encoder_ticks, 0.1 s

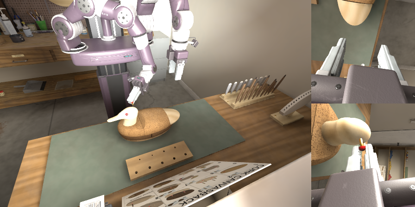R joints -63 54 36 73 115 -76 -106, 384 17 191, 65 -68 -35, 24 -25 94, 11. L joints 8 24 0 122 0 35 -101, 400 236 310, 0 0 -100, -100 5 0, 59. Torso joints 859. Base. Camera 924 -89 644, -69 31 -65, 37 93 4
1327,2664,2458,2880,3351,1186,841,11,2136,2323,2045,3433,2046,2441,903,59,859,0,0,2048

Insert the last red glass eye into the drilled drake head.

1331,2660,2466,2887,3345,1192,853,0,2136,2323,2045,3433,2047,2441,903,59,859,0,0,2048
